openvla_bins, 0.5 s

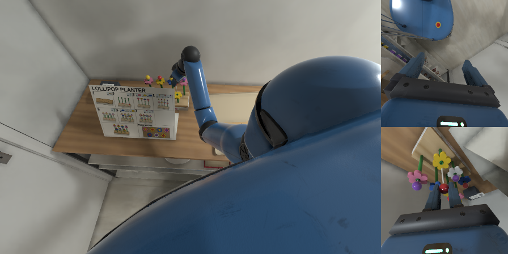R -80 -242 805, -36 20 91, -61 69 -39, 23. L -237 462 600, 0 50 87, -82 50 -29, 94. Base. Camera 794, 0 -50 -87

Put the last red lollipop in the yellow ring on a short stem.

128 131 133 128 128 128 0 128 128 128 128 128 128 255 128 128 128
